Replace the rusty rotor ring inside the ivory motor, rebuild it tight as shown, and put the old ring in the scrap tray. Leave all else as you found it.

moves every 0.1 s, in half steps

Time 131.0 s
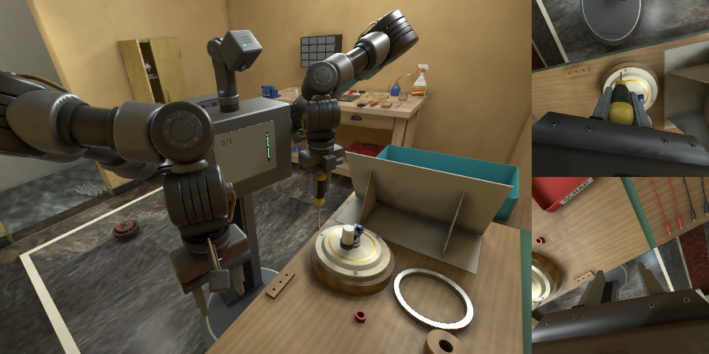C528 R477597326500600500417500444056e417514336 L535596407500600500591500542029e583505440

L523530515500514500500
L521536515500512500500
L511528507
L502516502
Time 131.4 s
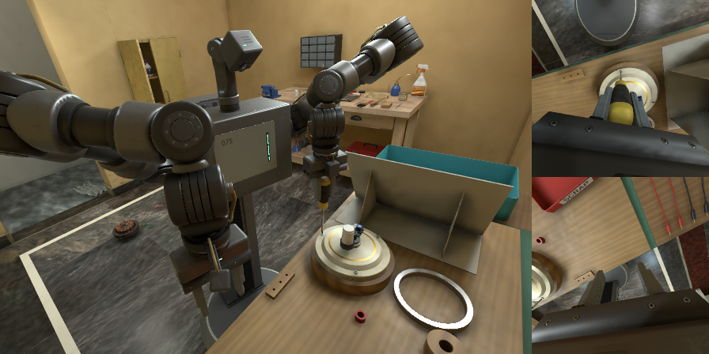C528 R478597326500600500417500444056e417514336 L538602409500600500593500536029e587508440

hold
hold
L502508500
hold
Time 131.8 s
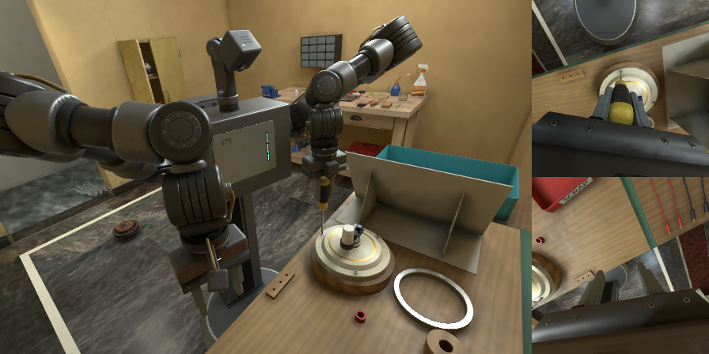C528 R477597326500600500417500444056e417514336 L538602409501600499593499536029e587508440

L502508500502474502500
L502508500500426500500e498502498
L502508500500388500500e497500497
L502508500500372500500e498500498
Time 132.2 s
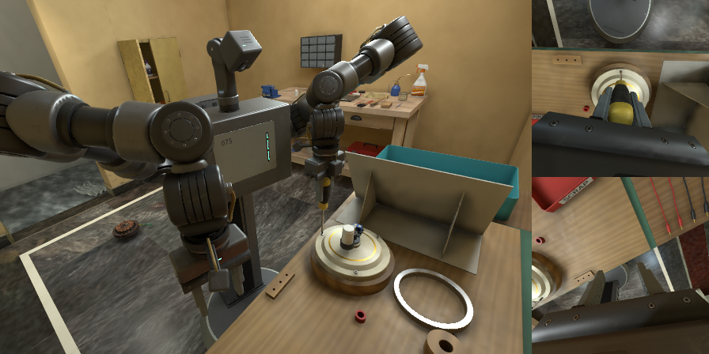C528 R477597326500600500417500444056e417514336 L538602409501600500571500570029e587508440

L504506501500368500500
L504506501500368502500e500500502
L504506501500368502500
L502506502500370500500
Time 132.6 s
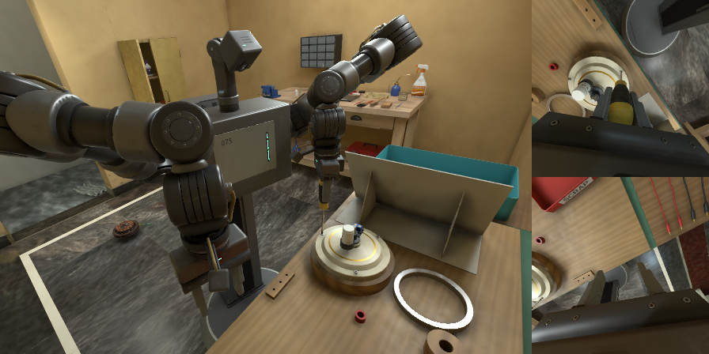C528 R477597326500600500417500444056e417514336 L539602409500600500490500600029e587508441

L500506502498370500500e498498500
L500506502498368500500
L500506502498368500500
L500506500498368500500e498498500
